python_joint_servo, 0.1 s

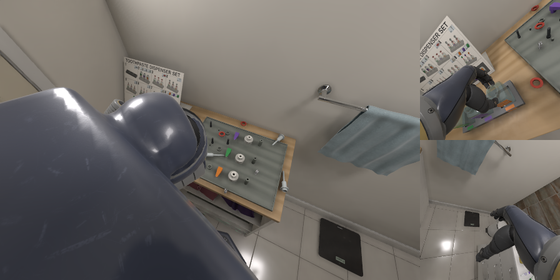R joints 50 34 -14 117 35 -115 -17, 412 -360 289, 0 0 -100, 100 9 0, 96, tips 15 -12 123, 21 106 124, 4 106 125, -13 107 122, -28 104 102. L joints 91 27 13 83 30 -95 -66, 116 642 120, 0 0 -100, -86 -52 0, 31, tips 15 -23 124, 24 -69 126, 6 -69 125, -10 -43 56, -22 -42 51. Torso joints 668. Base. Head 58 53. Camera 71 63 720, 32 50 -80, 85 -53 0
right.servo_j([0.876, 0.597, -0.237, 2.038, 0.611, -2.008, -0.294])
right.gripper.move(0.096)
right.move_thumb(0.015, -0.012, 0.123)
right.move_index(0.021, 0.106, 0.124)
right.move_middle(0.004, 0.106, 0.125)
right.move_ring(-0.013, 0.107, 0.122)
right.move_little(-0.028, 0.104, 0.102)
left.servo_j([1.590, 0.464, 0.226, 1.449, 0.516, -1.665, -1.147])
left.gripper.move(0.031)
left.move_thumb(0.015, -0.023, 0.124)
left.move_index(0.024, -0.069, 0.126)
left.move_middle(0.006, -0.069, 0.125)
left.move_ring(-0.010, -0.043, 0.056)
left.move_little(-0.022, -0.042, 0.051)
torso.move(0.668)
base.move(0.000, 0.000, 0.000)
head.move(1.010, 0.933)

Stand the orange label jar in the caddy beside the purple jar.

left.servo_j([1.589, 0.464, 0.226, 1.454, 0.516, -1.669, -1.143])
left.gripper.move(0.033)
left.move_thumb(0.015, -0.021, 0.124)
left.move_index(0.024, -0.071, 0.125)
left.move_middle(0.006, -0.070, 0.125)
left.move_ring(-0.010, -0.042, 0.056)
left.move_little(-0.021, -0.041, 0.052)
head.move(1.009, 0.933)
